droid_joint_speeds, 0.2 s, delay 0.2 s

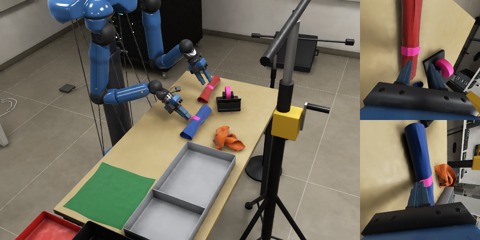R joints -18 -20 129 -17 -58 110, 469 -147 38, 80 0 -60, 60 0 80, 1. L joints -19 -5 137 -10 -101 -76, 450 130 89, 53 0 -85, 85 0 53, 40. Torso joints 655. Base. Camera 1190 -1476 1165, -40 69 -60, 89 46 -6

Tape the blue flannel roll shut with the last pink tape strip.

[0.02, 0.03, -0.07, 0.01, 0.04, 0.00, 1.00, 0.00, 0.00, 0.00, 0.00, 0.00, 0.00, 0.57, 0.000, 0.000, 0.000, 0.00]
